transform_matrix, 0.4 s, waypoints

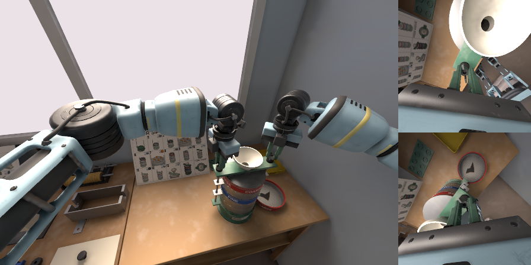R 494 -274 321, 1 0 -100, -46 -89 0, 16. L 452 -72 321, 0 0 -100, -91 -41 0, 16. Base. Camera 107 0 695, 82 1 -57, 1 -100 0
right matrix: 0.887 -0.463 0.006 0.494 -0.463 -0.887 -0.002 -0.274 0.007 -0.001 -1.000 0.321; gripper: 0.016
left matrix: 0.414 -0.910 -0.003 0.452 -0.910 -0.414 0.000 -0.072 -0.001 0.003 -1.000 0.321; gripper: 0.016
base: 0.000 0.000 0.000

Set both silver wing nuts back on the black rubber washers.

right matrix: 0.884 -0.467 0.008 0.494 -0.467 -0.884 -0.003 -0.274 0.008 -0.001 -1.000 0.319; gripper: 0.000
left matrix: 0.410 -0.912 -0.003 0.452 -0.912 -0.410 0.002 -0.071 -0.003 0.002 -1.000 0.318; gripper: 0.000
